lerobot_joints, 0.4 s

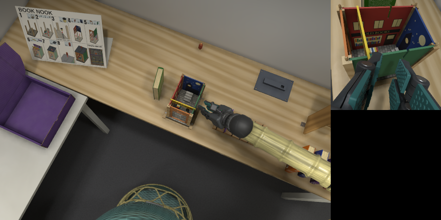R joints 85 61 77 130 59 38 26, 632 -102 222, 39 55 -73, 81 -59 -1, 22. Torso joints 764. Base. Camera 251 -23 1332, 28 8 -96, 27 -96 0
{"j1.pos": 84.9, "j2.pos": 61.0, "j3.pos": 76.9, "j4.pos": 129.8, "j5.pos": 59.2, "j6.pos": 37.9, "j7.pos": 26.4, "grip.pos": 20, "t1.pos": 763.8, "forward.pos": 0.0, "left.pos": 0.0, "turn_left.pos": 0.0}

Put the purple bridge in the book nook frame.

{"j1.pos": 74.2, "j2.pos": 63.2, "j3.pos": 82.0, "j4.pos": 133.4, "j5.pos": 33.2, "j6.pos": 50.5, "j7.pos": 58.4, "grip.pos": 22, "t1.pos": 764.2, "forward.pos": 0.0, "left.pos": 0.0, "turn_left.pos": 0.0}
